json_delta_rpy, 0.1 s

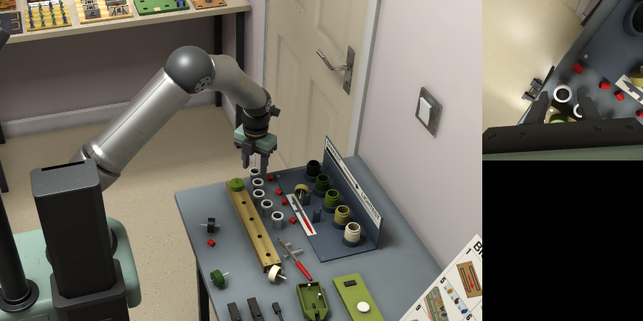R 250 -498 57, 0 0 -100, -76 -65 0, 46. Base. Camera -1084 -27 1241, 74 -24 -63, -30 -95 1

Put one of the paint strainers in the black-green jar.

{"arm": {"position": {"x": -0.9, "y": -0.1, "z": -1.3}}}
